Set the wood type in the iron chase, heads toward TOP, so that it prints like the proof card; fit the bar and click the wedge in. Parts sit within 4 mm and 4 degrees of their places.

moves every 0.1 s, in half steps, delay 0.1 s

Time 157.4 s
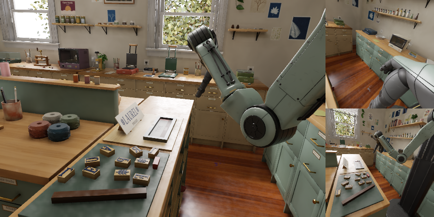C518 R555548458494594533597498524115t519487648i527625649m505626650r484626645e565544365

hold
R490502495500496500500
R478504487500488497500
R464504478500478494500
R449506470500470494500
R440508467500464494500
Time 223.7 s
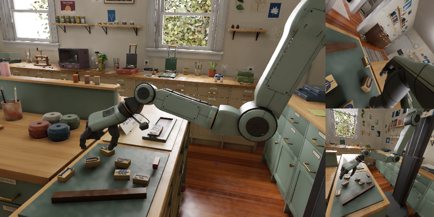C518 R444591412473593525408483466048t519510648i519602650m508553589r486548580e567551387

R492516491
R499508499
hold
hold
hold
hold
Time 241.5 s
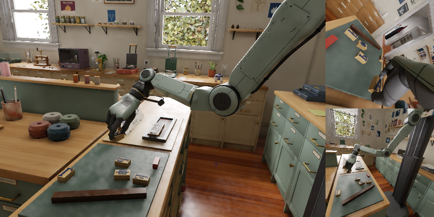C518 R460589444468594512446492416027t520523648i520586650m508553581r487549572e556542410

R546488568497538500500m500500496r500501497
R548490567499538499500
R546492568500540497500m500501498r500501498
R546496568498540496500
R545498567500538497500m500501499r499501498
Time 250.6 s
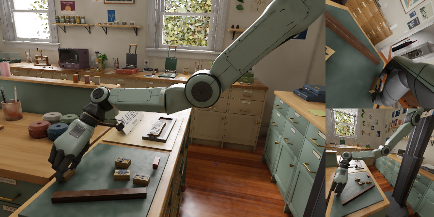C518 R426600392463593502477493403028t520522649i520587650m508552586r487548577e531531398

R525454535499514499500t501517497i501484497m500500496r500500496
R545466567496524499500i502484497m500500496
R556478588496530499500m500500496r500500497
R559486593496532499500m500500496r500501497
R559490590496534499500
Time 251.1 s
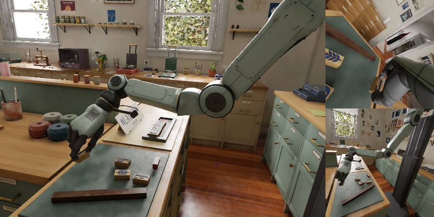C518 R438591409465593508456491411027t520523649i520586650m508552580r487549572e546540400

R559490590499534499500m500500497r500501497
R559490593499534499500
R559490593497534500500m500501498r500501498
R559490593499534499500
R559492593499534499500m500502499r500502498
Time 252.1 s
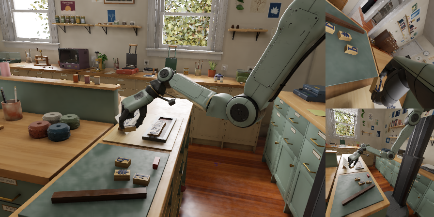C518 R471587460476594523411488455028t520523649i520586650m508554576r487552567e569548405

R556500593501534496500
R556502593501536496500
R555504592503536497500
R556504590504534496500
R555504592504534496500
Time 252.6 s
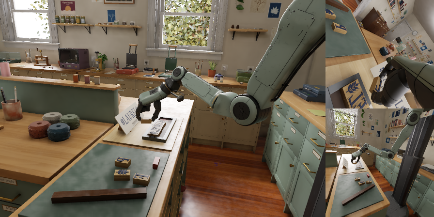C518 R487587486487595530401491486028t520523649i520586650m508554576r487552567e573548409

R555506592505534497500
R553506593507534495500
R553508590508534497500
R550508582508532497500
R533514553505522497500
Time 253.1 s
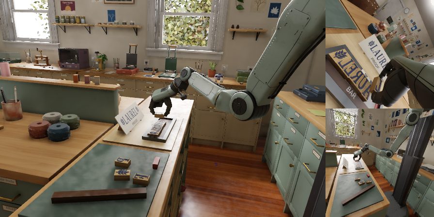C518 R502590511500593536402493517028t519523649i520586650m508554576r487552567e574546415

R516520527504510498500
R503518508
R499508501
R499502499
hold
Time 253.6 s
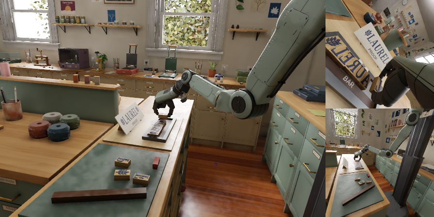C518 R504593515502593537403493522028t519523649i520586650m508554576r487552567e574546416

hold
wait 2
R500514500501502501500
R497528500503502503500t503516498
R497532497
R497526497501500501500
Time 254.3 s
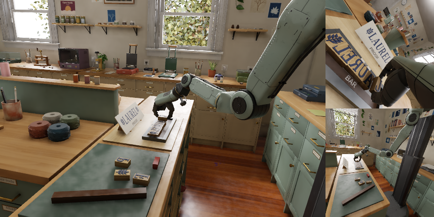C518 R504597515501592539403492523029t521523649i520586650m508554576r487552567e574546415

R497518497t501516497
R497510497
hold
hold
hold
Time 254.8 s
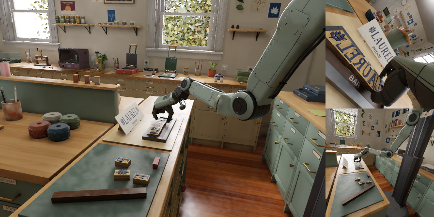C518 R503600514501592539403491522029t521523649i520586650m508554576r487552567e574546414

R500504500t500512498i502488498
Rt500504499i501496499
R500504500t500499500i500501500
hold
Ri500501500
Rt501500500i500502500
R497500500t500498500i500504500
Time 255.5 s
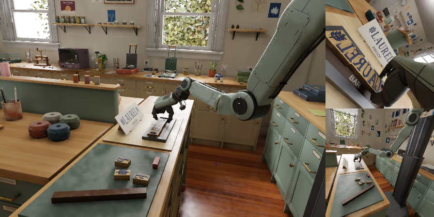C518 R503600514501592539403491522032t521520649i519588650m508554576r487552567e574546414

R497494500t500497500i500505501
R496474496499500501500t500498500
R495456485499504504500t499501500m500499505r500498504
R490462448495514512500m500498509r500497507
R485476412493522520500m500498509r500498509
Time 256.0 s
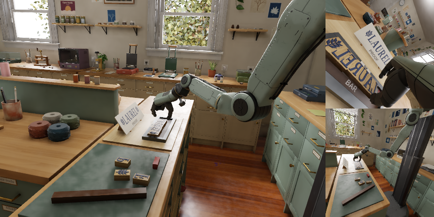C518 R502593509499593537405488527035t520519649i519593651m508553581r487550571e576548410

R481484395491526525500t499501500i500499500m499500507r500499507
R480486393490528523500m499500505r500499505
R479488395488528522500
R477488396488528522500
R480490399488526522500
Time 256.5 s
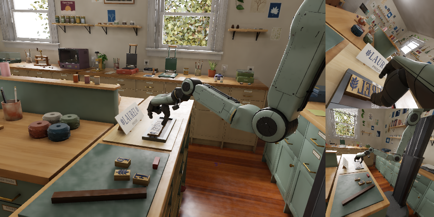C518 R496589480487594530420472553033t520520649i519592651m508552589r487548579e587554387

R480492405488524519500
R481494408487524518500
R479496409487524518500
R479498412487524515500
R481498413485524514500
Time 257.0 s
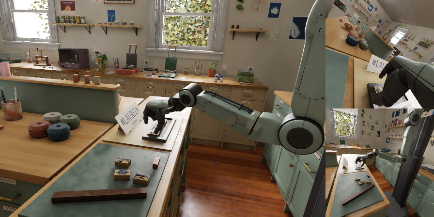C518 R490587454478594524439467572033t520520649i519592651m508552589r487548579e597554377

R482500412485524514500r500500501
R481502408484524512500
R479504406482524511500
R476506404482526511500
R476508401481526510500
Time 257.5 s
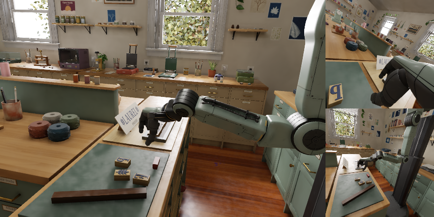C518 R484588428471594517463473589033t520520649i519592651m508552589r487548580e600554378

R476510398481528507500
R476512395481528507500
R476512395481528507500
R477512399479526505500
R481514422482520502500
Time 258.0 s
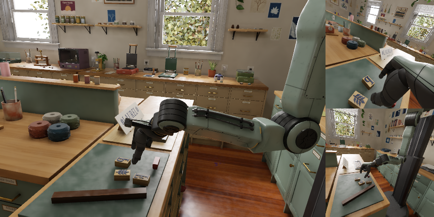C518 R478590400467594510490486598033t520520649i519592651m508552589r487548580e589554379

R487520454489512501500
R495520479493506499500
R498512493
R500506500
hold
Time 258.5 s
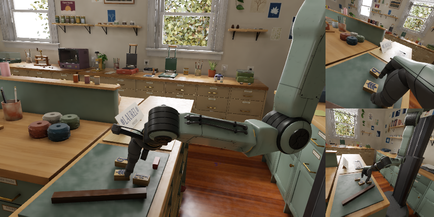C518 R477594393467594507496491600033t520520649i519592651m508552589r487548580e584554377

hold
hold
hold
R486512504t500502500i500496500
R473526506t500505500i500493500
R475532504500498500500t500505500i500492500
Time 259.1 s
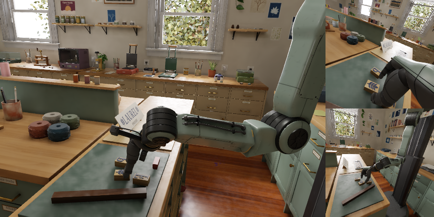C518 R474597394467594507495491600029t520522649i520589651m508552589r487548580e582554377

R483530501t500505500i501492500
R493522502t500505500i501492500
R497514503t500505500i501492500
R499508501t500505500i501492500
R500504500t500505499i501492499
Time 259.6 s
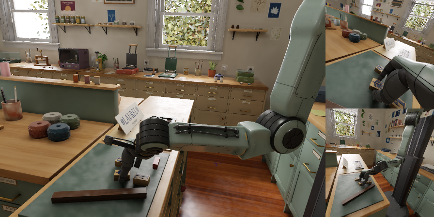C518 R471603394467594506495491599016t520530649i521577651m508552589r487548580e580553377

Rt500501499i500496499
Rt500507498i501492497m500500499r500501499
Rt501513497i502487496m500500496r500500496
R500498500t501517496i502484495
R500478500m501500496r500500496
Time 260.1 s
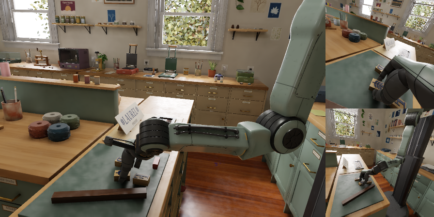C518 R471603394467594506495491599014t519530648i521574650m508552586r487548577e580553377

R500458500500498500500m501500496r500500497
R499456501503482497500m500500496r500500497
R499468501504464493500m500500496r500500497
R499482501504452490500
R497492503504448490500t502517496m500500496r500501497
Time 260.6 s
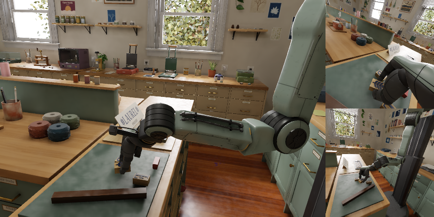C518 R471594394471596501471490595014t519530648i521574650m508553580r487548572e585554378

R497498503502446491500
R497500503500446492500m500501497r500501497
R497500503500446492500
R497500503500446494500r500501498
R499500501497446497500
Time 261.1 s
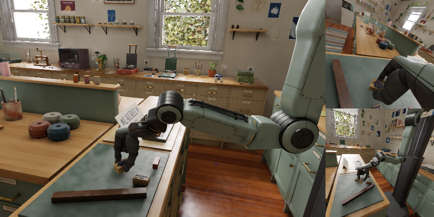C518 R471594395482598490427494568014t519530648i521574650m508554576r487550568e591554380

R497500503496448499500r499502499
R497500503496448499500
R497500503496448499500
R497500503494448500500
R497500503493448502500
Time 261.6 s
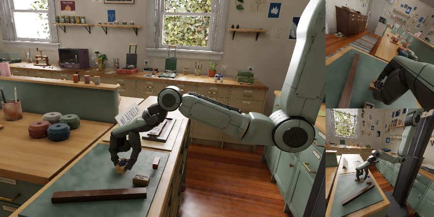C518 R471594395492597479403497525014t519530648i521574650m508554576r486552567e588554381

R497500503492446503500
R497500503490446502500
R497502503489448503500
R497506503489450506500
R499520501490464505500
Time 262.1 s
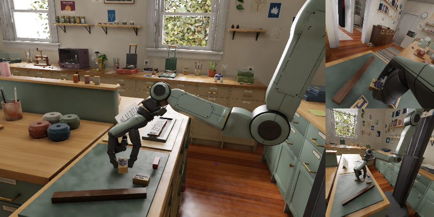C518 R470594395501595468403493476014t519530648i521574650m508554576r486552567e575552388

R500534500496482502500
R501538499
R501534499500500500500
R500520500
R501508501
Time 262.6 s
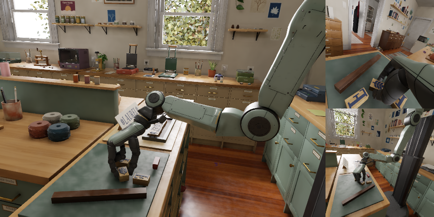C518 R470603395503594466405491469014t519530648i521574650m508554576r486552567e573552390

hold
R500500500
Rt502514497i502488496
Rt501506499i501495499
R500502500t500499500i500501500
hold
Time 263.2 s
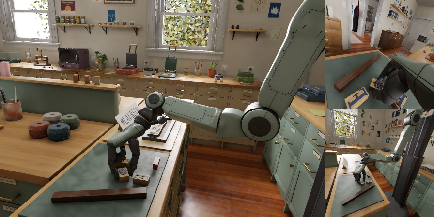C518 R470603395502594466405491469016t519530648i521575650m508554576r486552567e573552390

Rt500499500
Rt500499500i500500499
Rt500498500i500502500
R500500500t500493500i499507500m500500502r500499502
R497494500t500489500i498513500r501497507
R497478500t500485500i499513500m500498509r501497508
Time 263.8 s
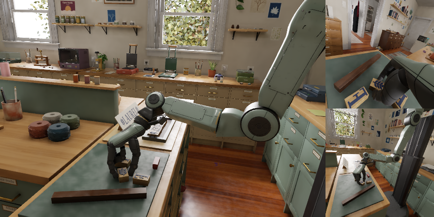C518 R470603395503594466405492469023t519525648i520581650m508554577r486551568e573552390

R499460499t500488500i500512500m500498509r500498508
R503458497505516497500t500491500i500510500m499500508r500500505
R505466497511534494500t500493500i500510500m499501505r500500504
R507480495512546492500t500496500
R507490495514550494500t500499500
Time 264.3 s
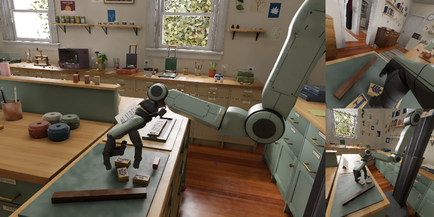C518 R470594395500596471401496486049t519508648i519600650m508552589r487548579e579553385

R507498495514550496500t500501500
R508498497513550498500t500502500
R507498498513550498500
R505498497511552499500
R507500495510552501500
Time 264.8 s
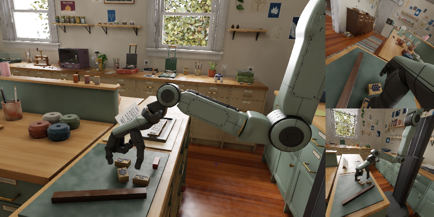C518 R472593395493599485406498533049t519509648i520602650m507553589r487548580e590554380

R507500495511550502500
R507502495510552504500
R507500495509552505500
R505500497507552507500
R505500497506552508500
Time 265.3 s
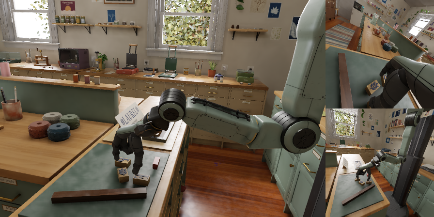C518 R474593394485599499433491573049t519509648i520602650m507553589r487548580e590554379

R505500497506548508500
R507500498506544508500
R504500498503534505500
R501502499502520504500
R500502500501510501500
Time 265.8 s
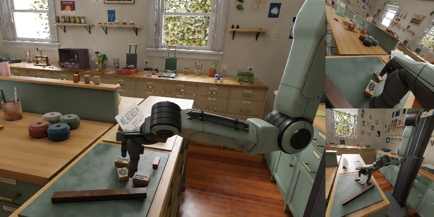C518 R475593394479597510467483593049t519509648i520602650m507553589r487548580e585554378

R500504500
R500504500
hold
hold
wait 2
R492514500t500504500i500498500
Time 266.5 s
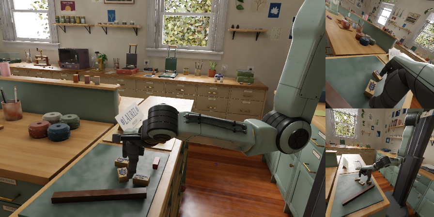C518 R475593394479597511469482594049t519509648i520602650m507553589r487548580e584554378

R483528504t500506500i500496500
R483534504t500506500i500496500
R487532502t500505500i500495500
R493524502499500501500t500504500i500495500
R497516500t500504500i500495500
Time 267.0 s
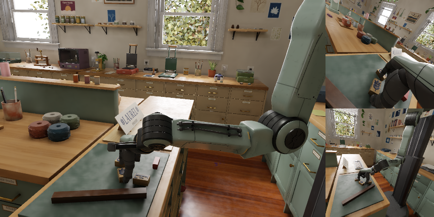C518 R472601395479597511469482594039t519517648i520596650m507553589r487548580e581553377

R500510500t500504500i500495500
Ri500495500
Rt500504501i500495500
R500506503i500494500
Rt501504500i500494500
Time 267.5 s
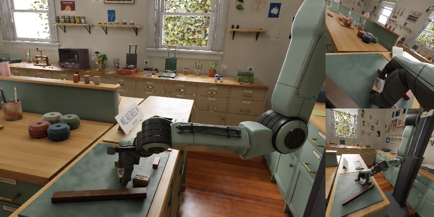C518 R471602394479597510469483594032t519520649i520589650m507552589r487548580e581553377

R502502504t501506500i500494500
R502482504t500505499i500496499
R503458508501498499500t500510498i501490498m500500497r500500497
R511452539503490500500t501516497i502484496m500500496r500500496
R523462574506482503500t501516497
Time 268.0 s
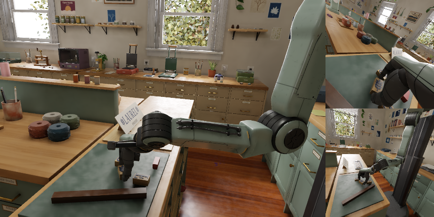C518 R472596396479597510468483593029t519521649i520586650m508553587r487548578e584554378

R530474596507478504500t501517497i502484496m500500496r500500497
R530480605507478504500r500500497
R528484603509478502500i502485497m501500496r500500497
R527486596510480504500m501500496r500501497
R525488592507480504500
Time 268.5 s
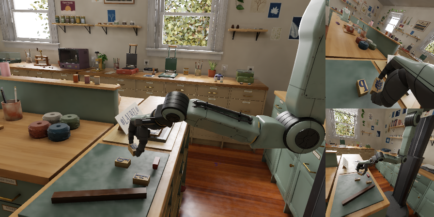C518 R479590423475596511450477583028t519521649i520585650m508553581r487548573e597554379

R526490591506482503500m500500496r500501497
R526492591507482501500
R525494589506482500500i502484497m500501497r500501497
R525494592504482498500
R525494592504480498500
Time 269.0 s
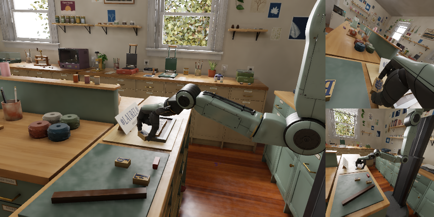C518 R486588447472595511436473572029t519522648i520586650m509553576r486550568e596554378

R525496592503480500500r500501499
R525498598501480499500
R527500605501478496500
R527502608500476494500
R529504609497476495500
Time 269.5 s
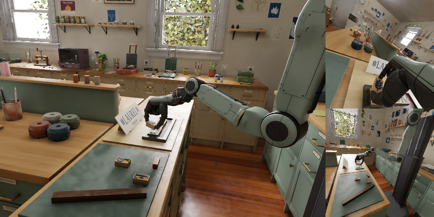C518 R493587474472596506422474557029t519522648i520586650m509554576r486551567e585553392

R529504609495476493500
R527504608495476493500
R525504601496478496500
R524504591497480497500
R522504581497482497500
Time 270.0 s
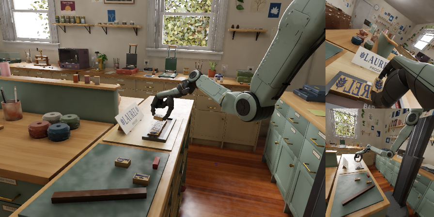C518 R501589503476597495410480539029t519522648i520586650m509554576r486551567e576543422

R517502568497484497500
R515504559497486497500
R514504556497488497500
R511508545499490499500
R507516528499494499500
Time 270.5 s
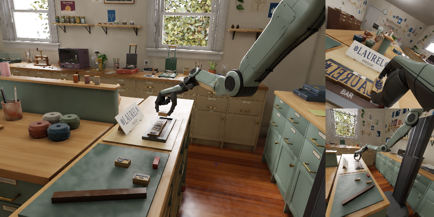C518 R505590520479597489405482526029t519522648i520586650m509554576r486551567e573529444

R503518511
R500510503
hold
R499502499
R500502500
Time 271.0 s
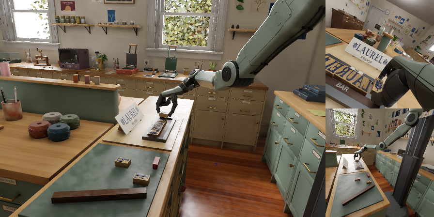C518 R506593523480597488404483524029t519522648i520586650m509554576r486551567e572526447

hold
hold
Rt500516498
hold
hold
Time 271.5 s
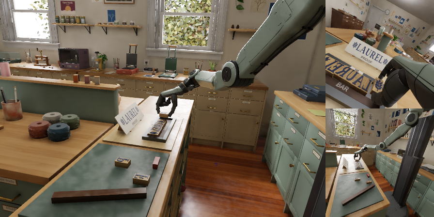C518 R506593523480597488404483524029t518521649i520585650m509554576r486551567e572526447

R500502500
R499512499501500501500
R497524497503502503500
R497528497
R498526496
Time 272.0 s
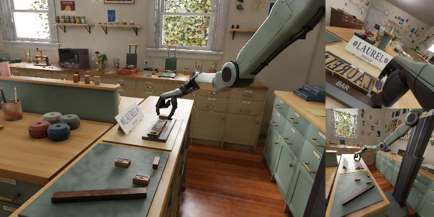C518 R505598522479597489405482525029t518521649i520585650m509554576r486551567e572526447

R497516497
R496510499
hold
hold
hold
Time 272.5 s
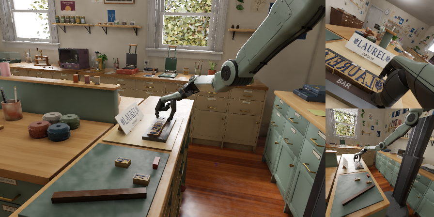C518 R505600522479597489405482525029t518521649i520585650m509554576r486551567e572525448

R501502499t501513498i501488498
Rt500504499i500496499
Rt500499500i501500500
Ri501500500
Rt500499500i500501500
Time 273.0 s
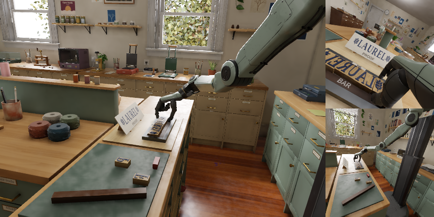C518 R505601522479597489405482525031t518520649i520587650m509554576r486551567e572525447

Rt500499500
R497498500t500497500i500502500
R497494500t500493500i500507500m500499504r500499504
R497480500t501494500i500507500m500498508r500499506
R500466500t501499500i500504500m500498509r500499506
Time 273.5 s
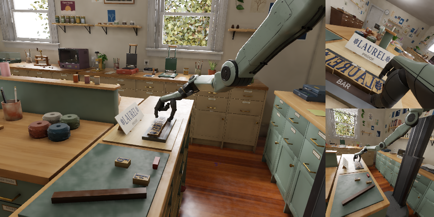C518 R505599522479597489405482525040t518514649i520594650m509552580r487550571e572526447

R500460500t501503500m499500508r500499507
R501464499m499501505r500499506
R500478500m500501503r500499505
hold
Rm500500501
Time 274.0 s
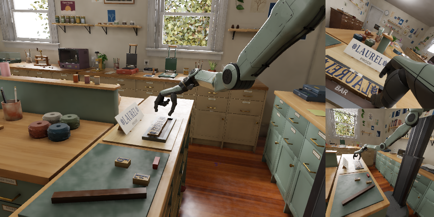C518 R505592522479597489405482525037t519517649i520595650m508552589r487549579e573528445

hold
hold
Rt500497501i501505501m500500506
Rt500488502i504514502m499502525
Rt500478500i507523500m498526548
Rt500476498i507522498m500565550
